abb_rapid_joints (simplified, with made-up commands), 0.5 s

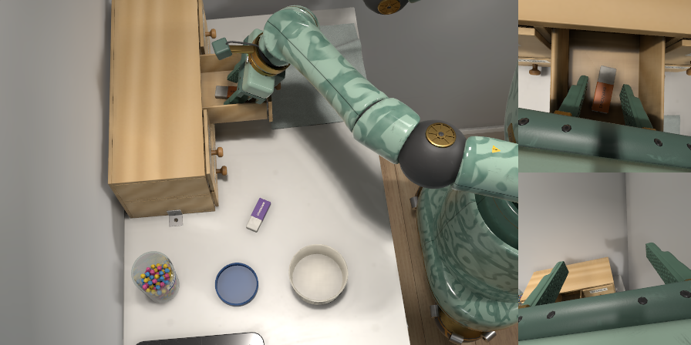R joints 70 1 5 131 56 -146 -129, 553 -285 421, 97 -8 -21, -7 -100 6, 110. L joints 102 -13 -99 48 -130 78 35, 658 -107 108, 50 -8 -86, -17 -98 0, 46. Torso joints 257. Camera 617 507 1119, 1 -41 -91, -100 7 -4
T_ROB_R: MoveAbsJ [69.7,0.8,5.2,131.2,56.5,-146.3,-129.3], v10, fine, tool0;
T_ROB_R: g_MoveTo 110.0;
T_ROB_L: MoveAbsJ [102.3,-12.6,-99.2,48.1,-130.1,77.6,35.1], v10, fine, tool0;
T_ROB_L: g_MoveTo 46.1;
Set_torso [257.4];

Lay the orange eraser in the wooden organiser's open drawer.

T_ROB_R: MoveAbsJ [69.7,0.7,5.2,131.3,56.5,-146.4,-129.2], v10, fine, tool0;
T_ROB_L: MoveAbsJ [105.1,-12.0,-99.2,50.6,-130.3,80.4,37.4], v30, fine, tool0;
